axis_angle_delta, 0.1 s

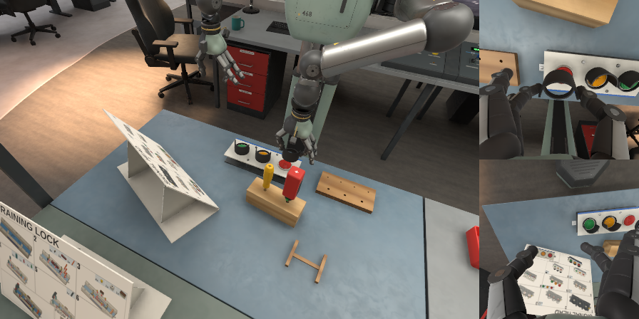R 443 -279 317, 0 1 -100, 2 100 1, 70, tips 0 -45 145, 23 100 131, 0 43 147, -23 101 131. L 500 59 144, 1 -1 -100, 3 -100 1, 52, tips 0 36 144, 23 -78 145, 0 -34 146, -23 -78 145. Base. Camera 1148 154 759, -62 -28 -73, -44 90 2

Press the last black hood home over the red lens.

right position: 0.0 0.0 0.0; rotation: -0.94 -0.34 0.08 0.1; gripper: 7.0; thumb: 0.0 0.0 0.0; index: 0.0 0.4 -0.4; middle: 0.0 0.0 0.0; ring: 0.0 0.2 -0.2
left position: -0.3 -1.5 -1.8; rotation: 0.04 0.04 -1.00 1.5; gripper: 3.7; thumb: 0.0 -4.0 -1.6; index: 0.0 0.0 0.0; middle: 0.0 5.6 -3.1; ring: 0.0 0.0 0.0
base: 0.0 0.0 0.0
